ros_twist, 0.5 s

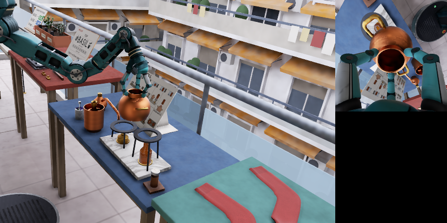R 510 -361 338, -1 0 -100, -33 95 0, 68, tips 0 -42 152, 36 21 152, -37 21 152. Base. Camera -198 -1399 822, 60 69 -41, 78 -62 11

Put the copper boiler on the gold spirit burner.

twist: {linear: {x: 0.034, y: 0.160, z: -0.125}, angular: {x: 0.00, y: -0.01, z: 0.21}}
gripper: {position: 0.053}
thumb: {thumb_x: 0.000, thumb_y: 0.000, thumb_z: 0.000}
index: {index_x: 0.000, index_y: 0.000, index_z: 0.000}
middle: {middle_x: 0.000, middle_y: 0.000, middle_z: 0.000}
cmd_vel: {linear: {x: 0.000, y: 0.000}, angular: {z: 0.000}}
